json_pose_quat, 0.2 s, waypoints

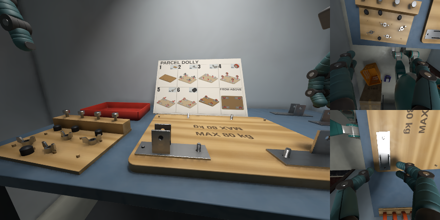R 391 -257 122, 2 2 -100, 100 2 2, 49, tips 0 -34 146, 12 32 146, -12 33 147. L 328 292 208, 0 0 -100, 0 -100 0, 126, tips 0 75 145, 12 -74 147, -12 -74 147. Base. Camera 190 12 154, 96 12 -25, 13 -99 0
{"right": {"position": [0.391, -0.257, 0.122], "rotation": [0.001, -0.698, -0.716, -0.015], "gripper": 0.049, "thumb": [0.000, -0.034, 0.146], "index": [0.012, 0.032, 0.146], "middle": [-0.012, 0.033, 0.147]}, "left": {"position": [0.328, 0.292, 0.208], "rotation": [0.000, -1.000, 0.000, 0.000], "gripper": 0.126, "thumb": [0.000, 0.075, 0.145], "index": [0.012, -0.074, 0.147], "middle": [-0.012, -0.074, 0.147]}, "base": [0.000, 0.000, 0.000]}

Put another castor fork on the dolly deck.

{"right": {"middle": [-0.012, 0.033, 0.146]}, "left": {"position": [0.328, 0.292, 0.209]}, "base": [0.010, 0.000, 0.000]}
